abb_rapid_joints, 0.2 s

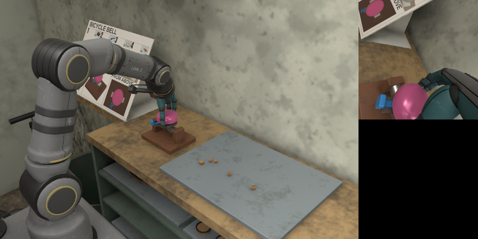R joints 3 10 16 108 16 29 -30, 501 144 88, -1 -1 -100, 86 52 -2, 70, tips 12 -2 105, 18 81 105, 3 80 105. Torso joints 478. Base. Camera -153 -652 634, 58 66 -48, 74 -68 -3
MoveAbsJ [2.5,10.0,16.3,107.9,16.4,29.0,-30.5], vmax, fine, tool0;
g_MoveTo 70.1;
Set_thumb [11.5,-2.3,104.5];
Set_index [17.7,80.8,105.3];
Set_middle [3.1,80.1,105.4];
Set_torso [478.1];
Set_base [0.0,0.0,0.0];

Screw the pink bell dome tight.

MoveAbsJ [15.9,19.1,26.3,97.4,29.8,46.5,-71.2], vmax, fine, tool0;
g_MoveTo 70.4;
Set_thumb [11.6,-2.0,104.5];
Set_index [17.6,80.9,105.3];
Set_middle [3.1,80.3,105.4];
Set_base [0.0,0.1,0.0];
